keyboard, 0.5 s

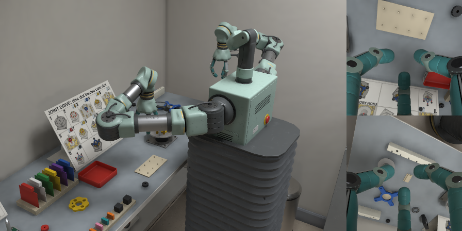R 264 735 1860, 0 100 0, -58 0 -81, 30, tips 0 -23 147, 20 11 146, -20 12 146. L -102 806 1399, 0 100 0, 21 0 -98, 31, tips 0 23 147, 20 -12 147, -20 -12 146. Base. Camera 1004, 1 47 88, 100 -1 0

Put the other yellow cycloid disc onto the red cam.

L> x1 B 17 -22 4.4
